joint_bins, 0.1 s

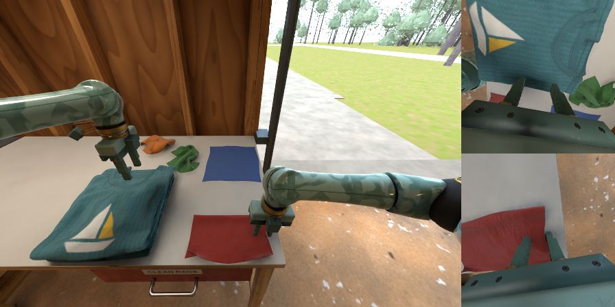R joints 89 34 -95 109 105 -91 -76, 450 -98 835, 1 11 -99, 0 -99 -11, 32. L joints 118 46 -107 85 135 -105 -20, 561 300 990, 0 0 -100, 100 1 0, 52. Torso joints 267. Base. Head 0 36. Camera 183 0 1318, 81 0 -58, 0 -100 0

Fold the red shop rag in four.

128 128 128 128 128 128 128 67 128 128 128 128 128 128 128 120 128 128 128 128 128 128
